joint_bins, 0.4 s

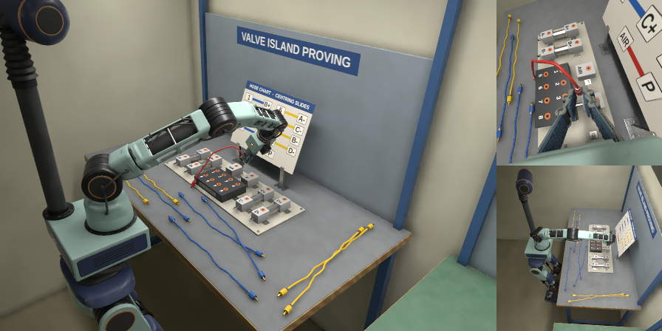R joints 24 63 43 66 -1 61 -92, 653 137 133, -3 59 -80, 100 5 0, 16. Torso joints 421. Base. Camera -257 -981 899, 56 67 -48, 77 -63 2

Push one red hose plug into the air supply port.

113 120 123 153 144 65 173 0 128 128 128 128
